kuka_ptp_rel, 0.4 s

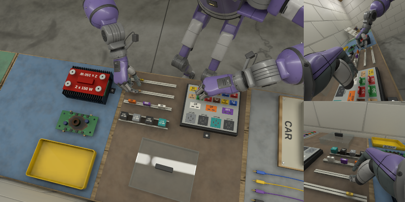R joints 130 52 -105 112 -108 33 -115, 551 -62 44, -7 48 -87, 97 24 5, 5, tips 15 32 124, 16 62 125, 7 43 74, -10 40 66. L joints 133 82 -101 126 107 -33 -15, 461 172 85, 14 -32 -94, -61 72 -34, 0, tips 21 -44 81, 17 -48 124, 6 -43 74, -10 -40 66. Torso joints 324. Base. Camera 800 255 827, -27 -28 -92, -54 84 -9

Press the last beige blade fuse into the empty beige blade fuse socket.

R: PTP_REL {A1 -2.23, A2 0.12, A3 -0.36, A4 -0.92, A5 -1.85, A6 -1.64, A7 -0.21}
L: PTP_REL {A1 -0.17, A2 -0.82, A3 0.20, A4 -0.70, A5 -0.04, A6 0.08, A7 0.18}
